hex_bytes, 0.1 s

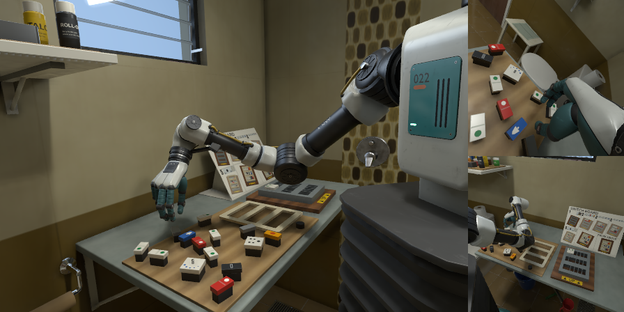R -170 278 701, -2 100 -4, -34 -5 -94, 36, tips 15 21 124, 24 72 126, 6 73 125, -10 40 66, -21 39 60. Base. Camera 393, -1 18 98, 100 4 0

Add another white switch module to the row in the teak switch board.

8047FC7FD8008008009EC800800800800800800800800800800800800800800800853885856
